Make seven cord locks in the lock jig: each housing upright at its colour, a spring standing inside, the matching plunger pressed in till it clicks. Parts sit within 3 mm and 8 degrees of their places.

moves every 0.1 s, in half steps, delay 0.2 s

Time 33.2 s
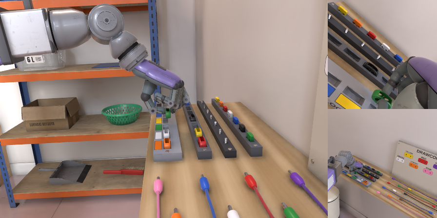C516 R498541387500600500600500501000t518538603i519561604m506533574r492529567l483530560e446493376

R497520496
R499516497
R501514498
R500508500
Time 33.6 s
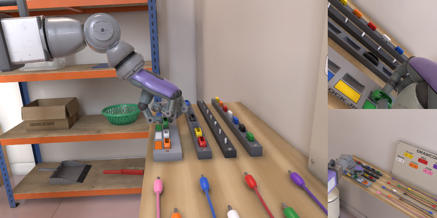C516 R497546383500600500600500501000t518538603i519561604m506533574r492529567l483530560e444496373

R498502499
hold
hold
Ri500498500
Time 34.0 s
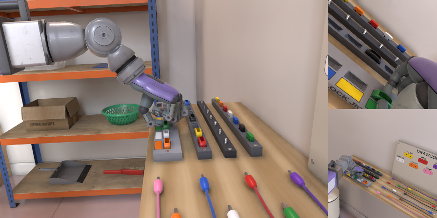C516 R497548383500600500600500501000t518538603i519561604m506533574r492529567l483530560e444498373

Rt500501500i500499500r500500499
Rt500499500i500500499r500500499l499500500
Ri500500499r499500500l500500499
Rt500499500i500501500r499500500l501500500
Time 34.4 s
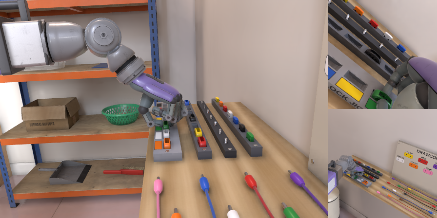C516 R497548383500600500600500501000t518538603i519562604m506533574r492529567l483530560e444498373

Rt500499500i500501500r500500501l501500500
Rt500498502i500502501r501500500
Rt500498500i500502500
Rt500497500m500501503r500500502l500500502
